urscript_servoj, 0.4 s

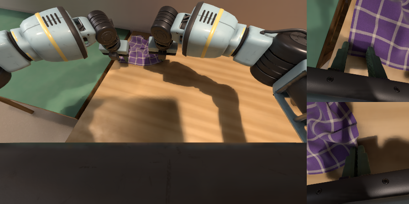R joints 115 13 -90 75 63 -79 71, 650 -41 830, 39 -3 -92, -10 -100 -1, 2. L joints 116 30 -93 84 68 -69 52, 660 153 816, 39 -4 -92, -11 -99 0, 33. Torso joints 342. Base. Head 0 62. Camera 199 0 1223, 47 0 -88, 0 -100 0
servoj([2.0131, 0.2194, -1.5649, 1.3166, 1.1003, -1.3759, 1.2433]) # right
rq_move(249) # right
servoj([2.0271, 0.5222, -1.6253, 1.4608, 1.1854, -1.2017, 0.9079]) # left
rq_move(178) # left
set_torso([0.342])
set_base([0.000, 0.000, 0.0000])
set_head([-0.0005, 1.0804])

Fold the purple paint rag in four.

servoj([2.0121, 0.1939, -1.5615, 1.2901, 1.0992, -1.3784, 1.2415]) # right
rq_move(255) # right
servoj([2.0174, 0.5214, -1.6277, 1.4545, 1.1843, -1.1926, 0.9050]) # left
rq_move(206) # left
set_base([0.000, 0.000, -0.0002])
